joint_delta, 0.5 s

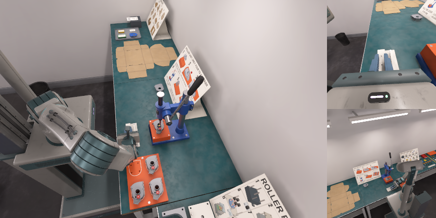R joints 56 68 26 130 43 36 8, 339 44 41, 1 89 -45, 100 -1 0, 14. Torso joints 598. Camera 397 -526 888, 16 62 -77, 98 -22 2

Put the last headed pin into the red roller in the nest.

R489530515501520465490497
